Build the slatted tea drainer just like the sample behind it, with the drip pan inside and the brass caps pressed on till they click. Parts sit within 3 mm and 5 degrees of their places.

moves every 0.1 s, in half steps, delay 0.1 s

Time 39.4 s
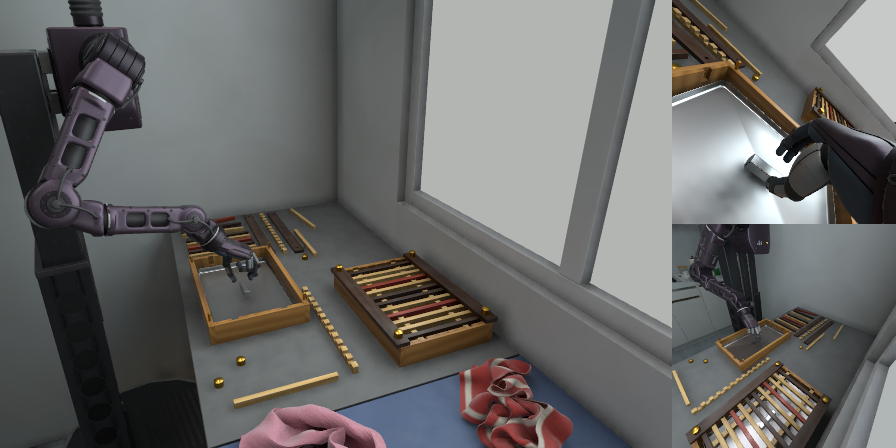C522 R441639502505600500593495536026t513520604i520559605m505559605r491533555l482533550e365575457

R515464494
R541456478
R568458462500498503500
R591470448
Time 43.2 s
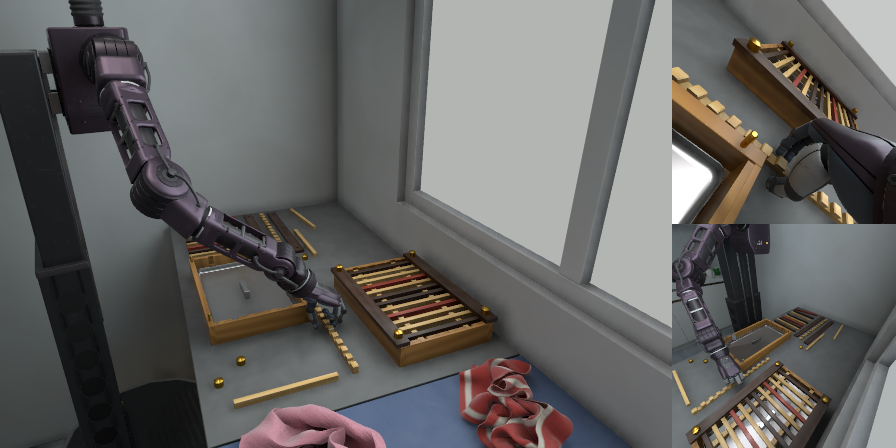C522 R493650469500600500593500536026t513520605i520559605m505559605r491533555l482533550e419566452

Rt500507500i499497500
Rt501509499i499495499m499495498
Rt501508499m499495498
Rt501508499i500496499
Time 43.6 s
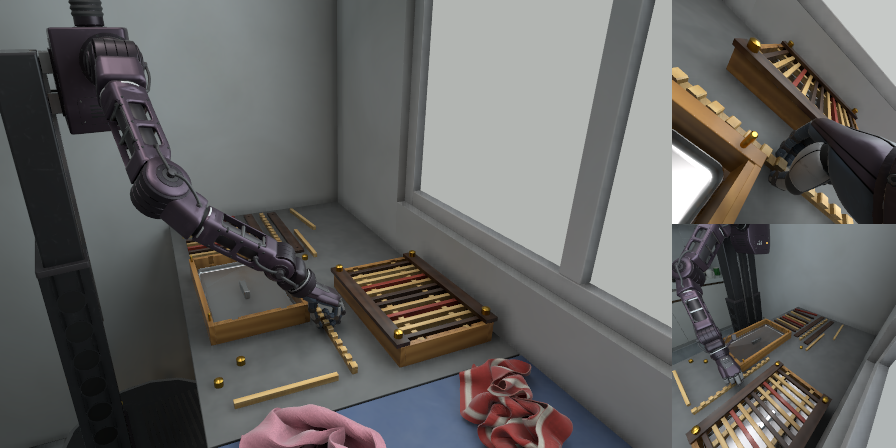C522 R493650469500600500593500536013t513528605i518555605m503553604r491533555l482533550e419566452

Rt501509498i500496499m500496499
Rt501510497i500496499
Rt500510497
Rt500510497
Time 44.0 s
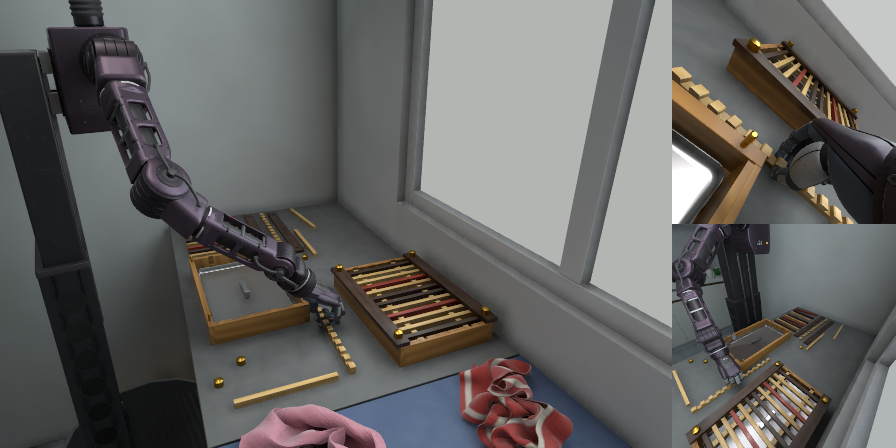C522 R493650469500600500593500536008t514532604i518553605m503552604r491533555l482533550e419566452

Rt499510497
Rt499511496
hold
R500488503
R500470503
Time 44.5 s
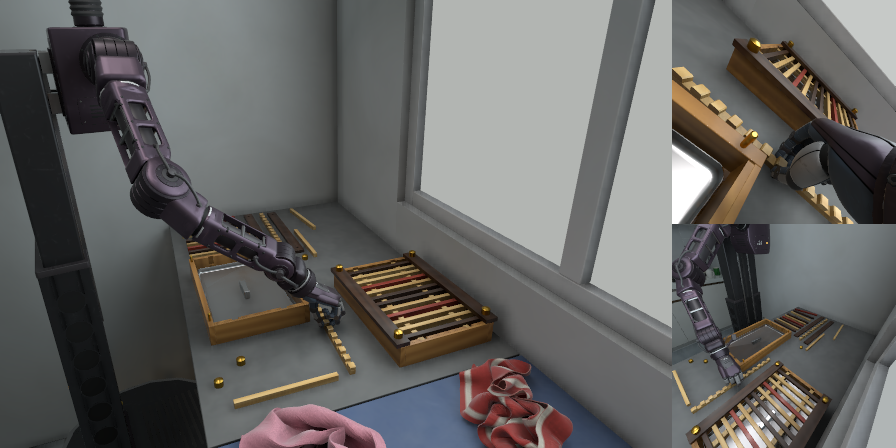C522 R493650469500600500593500536007t513533604i518553605m503553604r491533555l482533550e419566452

R498442504
R495416506e480458451
R478406521e469458449
R458412542500498500500e456470455
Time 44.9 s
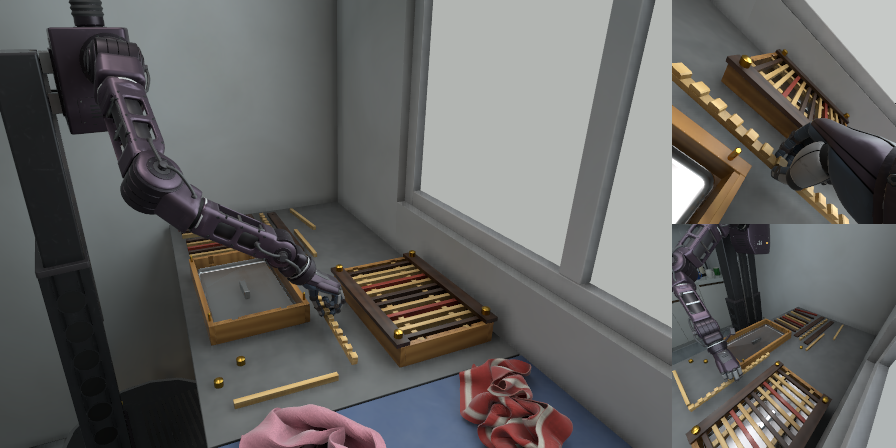C522 R493641469500600499593500536007t513533604i519553605m503553604r491533555l482533550e417560445

R436438562
R422468577500496500500
R415490584502496499500
R416498586502496499500
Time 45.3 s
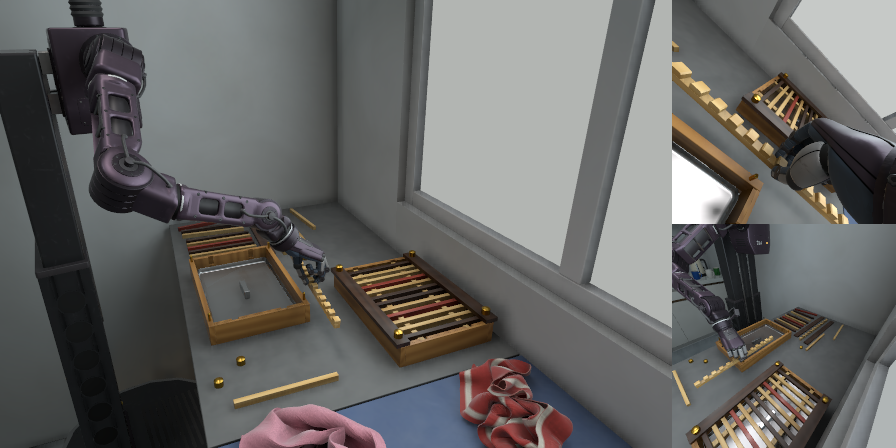C522 R482628480501600499593500537007t513533604i519553605m503553604r491533555l482533550e407559440

R417500583502496499500
R420504581501496502500
R422510577501496502500
R430516571500496500500
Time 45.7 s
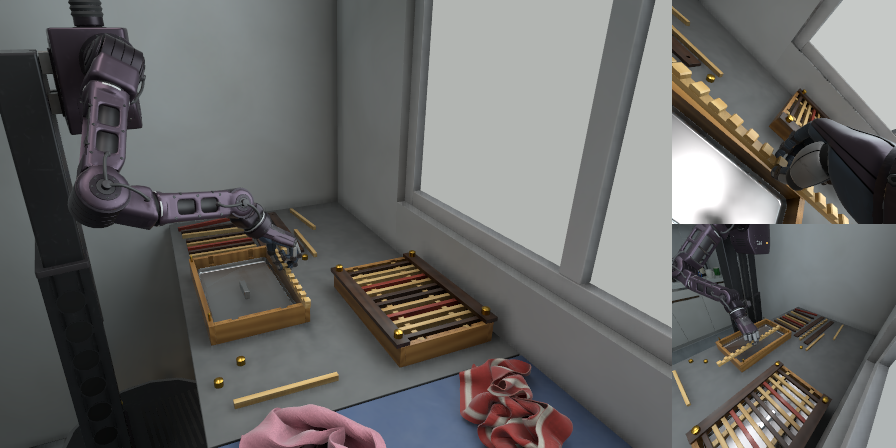C522 R466628496502600500592499540007t513533604i519553605m503553604r491533555l482533550e394568444

R443524558
R463530538
R481526521501498502500
R493514510
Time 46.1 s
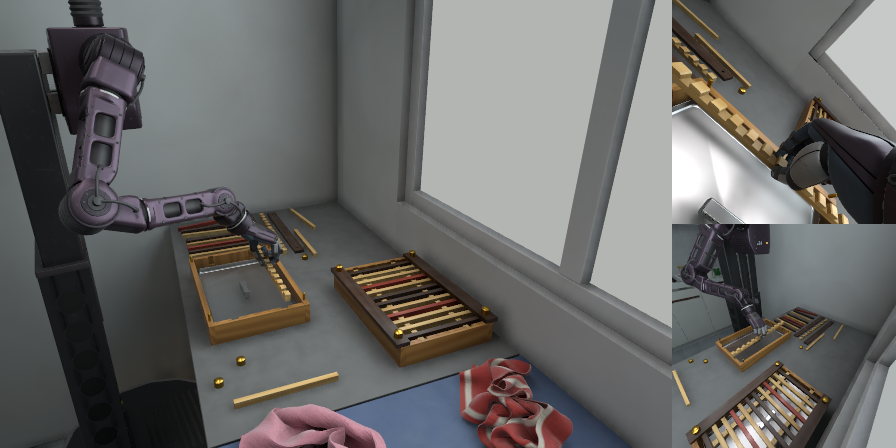C522 R454632507502600500591498541007t513533604i519553605m503553604r491533555l482533550e385575451

R498504504
hold
hold
hold
R501500502
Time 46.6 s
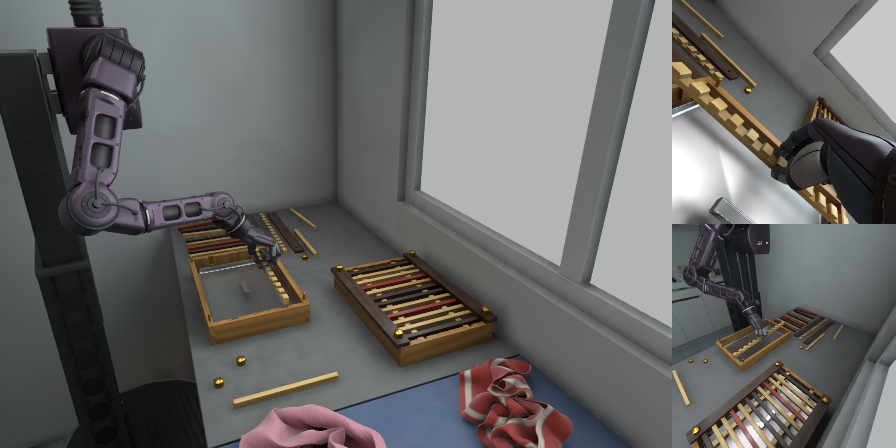C522 R453634508501600501591499542007t513533604i519553605m503553604r491533555l482533550e385576452

R503500500
R503500500
hold
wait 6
R498506501495502489500
